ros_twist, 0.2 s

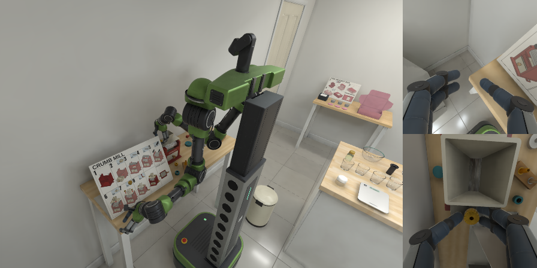R 458 119 173, 0 0 -100, -99 -15 0, 24, tips 0 -20 145, 12 20 146, -12 22 146. L 170 592 46, 41 50 -77, 78 -63 0, 32, tips 0 25 145, 12 -24 146, -12 -24 147. Base. Camera -421 886 981, 49 -69 -53, -76 -64 11

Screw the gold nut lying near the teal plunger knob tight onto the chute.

right_twist: {linear: {x: 0.001, y: 0.002, z: -0.001}, angular: {x: 0.00, y: 0.00, z: 0.00}}
right_gripper: {position: 0.026}
right_thumb: {thumb_x: 0.000, thumb_y: 0.000, thumb_z: 0.000}
right_index: {index_x: 0.000, index_y: 0.007, index_z: -0.001}
right_middle: {middle_x: 0.000, middle_y: 0.000, middle_z: 0.000}
left_twist: {linear: {x: 0.000, y: 0.000, z: 0.000}, angular: {x: 0.00, y: 0.00, z: 0.00}}
left_gripper: {position: 0.032}
left_thumb: {thumb_x: 0.000, thumb_y: 0.000, thumb_z: 0.000}
left_index: {index_x: 0.000, index_y: 0.000, index_z: 0.000}
left_middle: {middle_x: 0.000, middle_y: 0.000, middle_z: 0.000}
cmd_vel: {linear: {x: 0.000, y: 0.000}, angular: {z: 0.00}}
